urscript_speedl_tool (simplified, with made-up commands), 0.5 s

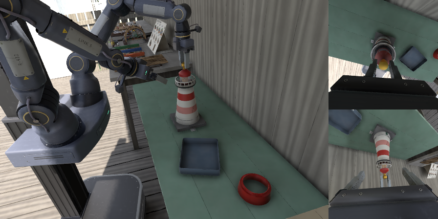R -77 326 790, 53 61 58, -74 0 67, 110. L 62 334 944, 0 100 -1, 44 -1 -90, 34. Base. Camera 661, -5 52 85, 99 10 0

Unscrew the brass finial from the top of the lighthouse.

right: speedl(in_tool([0.000, 0.000, 0.000, 0.00, 0.00, 0.00]), a=5)
right: rq_move(0)
left: speedl(in_tool([0.000, 0.001, 0.000, 0.00, 0.00, 1.46]), a=5)
left: rq_move(176)
set_base([0.000, 0.000, 0.000])
